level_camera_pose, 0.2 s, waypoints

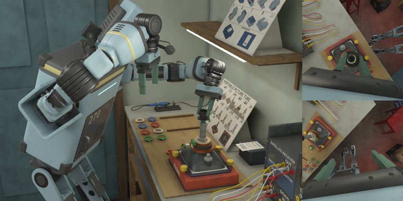R -14 400 1251, 0 100 0, -34 0 -94, 110. L 218 627 1551, -27 87 -41, -84 -1 54, 33. Base. Camera 926, -1 34 94, 100 2 0
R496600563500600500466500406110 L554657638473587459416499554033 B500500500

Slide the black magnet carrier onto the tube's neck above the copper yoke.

L554657638473587459416499554000
